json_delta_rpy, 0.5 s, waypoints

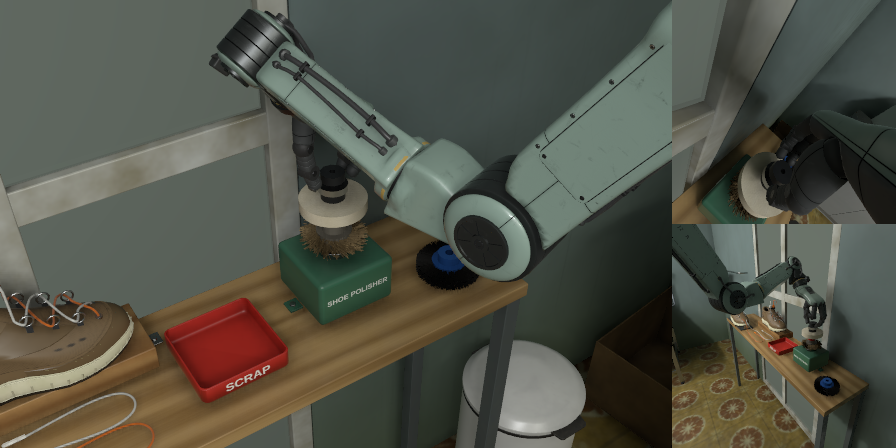R 640 14 222, 0 0 -100, 11 -99 0, 41, tips 20 26 149, 30 86 150, 8 86 150, -13 48 80. Camera -111 525 827, 65 -45 -61, -58 -82 -2

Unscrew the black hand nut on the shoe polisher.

{"arm": {"position": {"x": -0.6, "y": 0.1, "z": -0.4}, "rotation": {"roll": 0.0, "pitch": -0.1, "yaw": 0.4}, "grip": 0.23, "thumb": {"thumb_x": -0.4, "thumb_y": 8.6, "thumb_z": 0.0}, "index": {"index_x": 0.0, "index_y": -8.6, "index_z": 0.0}, "middle": {"middle_x": 0.0, "middle_y": -7.0, "middle_z": 0.0}, "ring": {"ring_x": 0.0, "ring_y": 0.0, "ring_z": 0.1}}}
